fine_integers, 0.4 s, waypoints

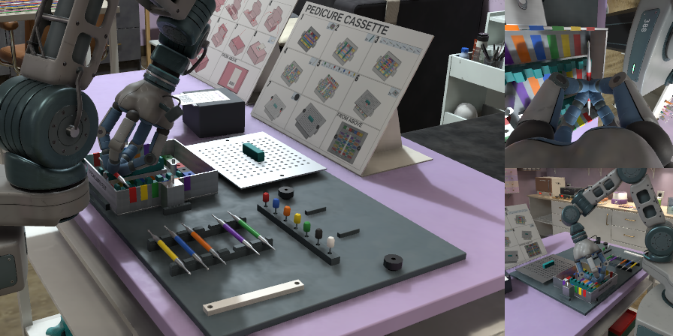R 362 83 63, -53 0 -85, -60 71 37, 2, tips 0 -10 154, 11 0 154, 0 11 154, -10 0 154. Base. Camera -19 -1006 544, 48 79 -39, 86 -51 2
36167,8297,6310,10013,-24147,-2794,213,0,-1041,15401,1068,0,15392,0,1072,15405,-1010,0,15421,0,0,0

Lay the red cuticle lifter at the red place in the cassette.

36160,8299,5305,9911,-24187,-2826,0,0,459,14401,-1432,0,13592,0,-1428,13605,1590,0,13521,6,0,1
